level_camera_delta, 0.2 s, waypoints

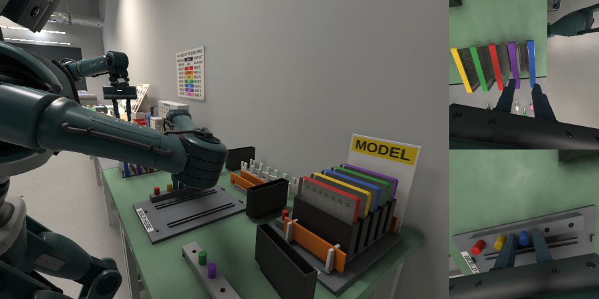R -134 316 666, 0 100 0, 83 0 55, 28. L -389 138 875, -1 100 0, -97 -1 -26, 30. Base. Camera 358, 0 28 96, 100 -1 0

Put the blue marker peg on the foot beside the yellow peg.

R500483500500500500500 L500500500 B499500500
